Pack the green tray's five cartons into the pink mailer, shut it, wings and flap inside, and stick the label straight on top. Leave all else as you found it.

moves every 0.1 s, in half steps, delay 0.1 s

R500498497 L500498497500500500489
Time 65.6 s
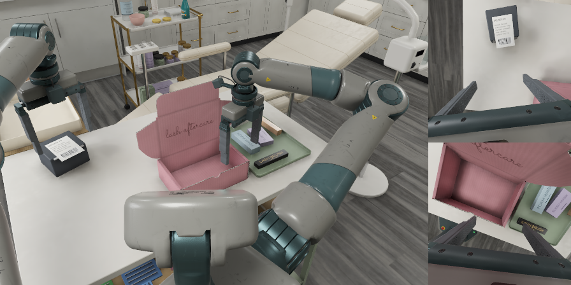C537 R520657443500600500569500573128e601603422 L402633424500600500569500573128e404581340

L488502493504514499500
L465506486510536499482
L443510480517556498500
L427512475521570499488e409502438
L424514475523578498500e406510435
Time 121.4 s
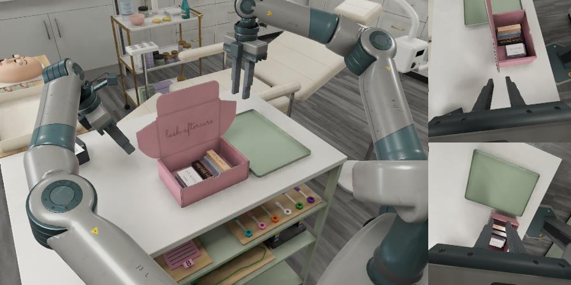C537 R517627476497600496561499420033e597582453 L440645434536591523553500415034e439605338

hold
hold
hold
hold
hold
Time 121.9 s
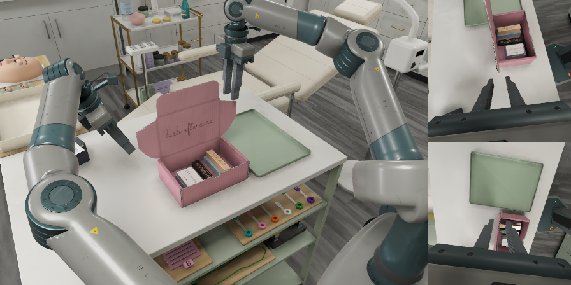C537 R513629479496600497553500415033e594583452 L440645433536591523553500415034e439605338

hold
L502498496
L502496493
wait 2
L502498496
hold
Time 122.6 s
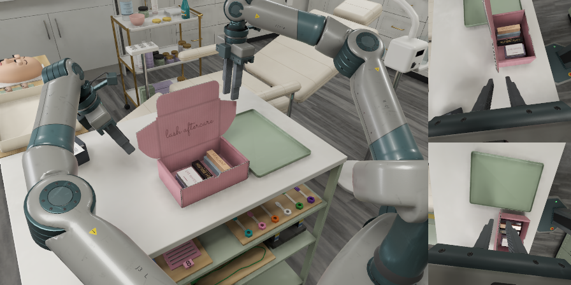C537 R513629479495600497553500415033e594583452 L440645433536591523553500415034e439605338

hold
R499522496500500500497 L517508506500500500497
R497544494500500500495 L533516515500500500494
R497562494 L547524524e513508523
R497564497 L547524527
R499546496 L536518518
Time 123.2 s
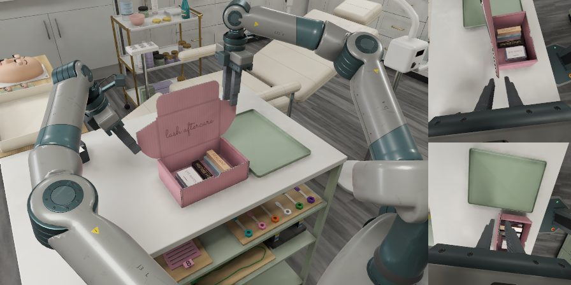C537 R512637479496600497553500415028e595587455 L446648437536591522553500415028e440606340

hold
hold
R499500496500500500471 L502498496500500500472
R500498497 L500498497
hold
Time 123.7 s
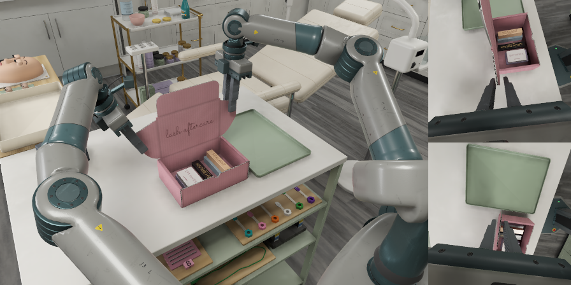C537 R512641478496600497553500415002e596588456 L448650438536591522553500415002e440606340

hold
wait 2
R502498493500514500500 L506498492500488500500
R503498489500528500500 L510498488500474500500
R505498485500538500500 L513498485500462500500
R505498485500542500500 L516498482501458499500
